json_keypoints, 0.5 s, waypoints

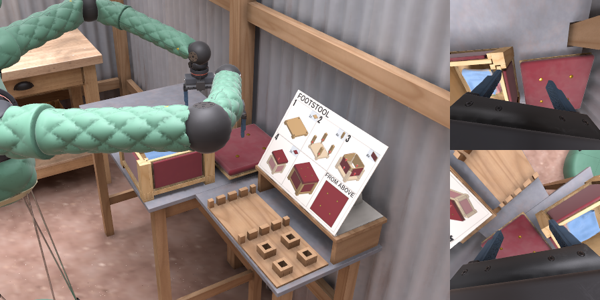R 790 -185 236, 0 0 -100, -91 42 0, 95. L 834 103 213, 0 0 -100, 93 -35 0, 93. Base. Camera 38 -1471 1103, 42 73 -53, 87 -50 1
{"right": {"points": [790.0, -184.6, 355.6, 841.9, -208.9, 235.5, 737.5, -160.8, 235.7]}, "left": {"points": [834.5, 102.4, 333.4, 886.9, 82.8, 213.1, 781.3, 122.8, 213.6]}, "base": [0.0, 0.0, 0.000]}

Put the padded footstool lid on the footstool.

{"right": {"points": [840.5, -172.9, 331.5, 899.2, -182.6, 211.3, 781.0, -164.7, 211.7]}, "left": {"points": [871.0, 102.2, 325.9, 928.4, 94.8, 205.9, 813.5, 110.1, 206.0]}, "base": [0.0, -0.1, 0.000]}
